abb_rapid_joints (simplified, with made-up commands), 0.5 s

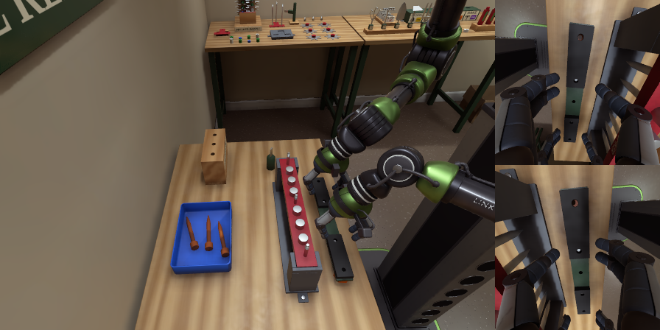R joints -46 -25 113 -31 -61 -127, 303 -63 74, 0 0 -100, -100 -2 0, 53, tips 0 -36 145, 12 35 146, -12 35 146. L joints -41 -28 118 -30 -62 -130, 302 93 93, 0 1 -100, 100 2 0, 54, tips 0 36 145, 12 -35 146, -12 -35 146. Torso joints 809. Base. Camera 513 455 684, 2 -72 -69, -100 1 -3
T_ROB_R: MoveAbsJ [-45.5,-24.9,113.4,-30.6,-61.3,-127.5], v10, fine, tool0;
T_ROB_R: g_MoveTo 53.3;
T_ROB_R: Set_thumb [0.0,-35.8,145.3];
T_ROB_R: Set_index [11.5,34.6,146.4];
T_ROB_R: Set_middle [-11.5,34.7,146.3];
T_ROB_L: MoveAbsJ [-41.2,-28.0,118.5,-29.6,-62.4,-130.4], v10, fine, tool0;
T_ROB_L: g_MoveTo 53.6;
T_ROB_L: Set_thumb [0.0,36.0,145.5];
T_ROB_L: Set_index [11.5,-34.7,146.5];
T_ROB_L: Set_middle [-11.5,-34.7,146.4];
Set_torso [808.6];
Set_base [0.0,0.0,0.0];

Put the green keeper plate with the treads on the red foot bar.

T_ROB_R: MoveAbsJ [-45.5,-24.7,112.6,-30.7,-60.6,-127.1], v10, fine, tool0;
T_ROB_R: g_MoveTo 54.0;
T_ROB_R: Set_thumb [0.0,-36.2,145.1];
T_ROB_R: Set_index [11.5,34.7,146.3];
T_ROB_R: Set_middle [-11.5,35.4,146.1];
T_ROB_L: MoveAbsJ [-41.2,-27.5,114.0,-30.7,-58.7,-127.9], v60, fine, tool0;
T_ROB_L: g_MoveTo 54.0;
T_ROB_L: Set_thumb [0.0,36.2,145.5];
T_ROB_L: Set_index [11.5,-34.9,146.5];
T_ROB_L: Set_middle [-11.5,-34.9,146.4];
